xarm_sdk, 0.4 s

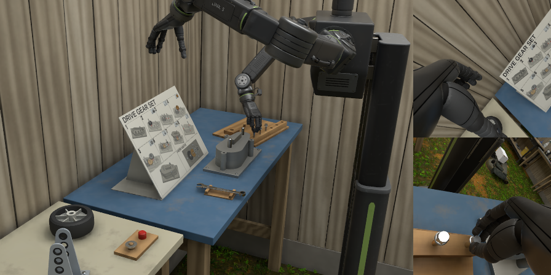R 332 -311 68, 0 0 -100, -58 81 0, 8, tips 13 28 104, 20 49 105, 6 48 105, -8 34 53, -18 33 48. L 512 319 503, 0 0 -100, -90 43 0, 81, tips 13 10 103, 18 -89 104, 3 -90 105, -11 -90 102, -24 -88 86. Base. Camera 133 1606 782, 19 -91 -37, -98 -21 2
right.set_servo_cartesian([332.0, -310.6, 67.8, 179.9, 0.1, -144.4])
right.set_gripper_position(87)
right.move_thumb(13.1, 27.9, 104.1)
right.move_index(19.9, 49.3, 105.1)
right.move_middle(5.6, 48.2, 105.3)
right.move_ring(-8.4, 33.7, 53.3)
right.move_little(-17.6, 33.0, 48.1)
left.set_servo_cartesian([512.2, 319.0, 503.3, -180.0, -0.2, -115.5])
left.set_gripper_position(850)
left.move_thumb(12.7, 10.3, 103.3)
left.move_index(17.7, -89.1, 104.2)
left.move_middle(3.3, -89.6, 105.2)
left.move_ring(-10.5, -90.1, 102.1)
left.move_little(-23.7, -87.9, 85.7)
base.move(0.0, 0.0, 0.0)

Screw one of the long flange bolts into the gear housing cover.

right.set_servo_cartesian([331.9, -308.5, 92.6, 179.9, 0.0, -144.9])
right.set_gripper_position(0)
right.move_thumb(13.0, 35.2, 102.8)
right.move_index(19.0, 45.4, 104.1)
right.move_middle(4.5, 42.2, 103.5)
right.move_ring(-8.4, 33.7, 51.3)
right.move_little(-17.4, 33.0, 45.0)
left.set_servo_cartesian([512.4, 318.8, 503.3, -180.0, -0.2, -115.5])
base.move(-0.1, 0.0, 0.0)
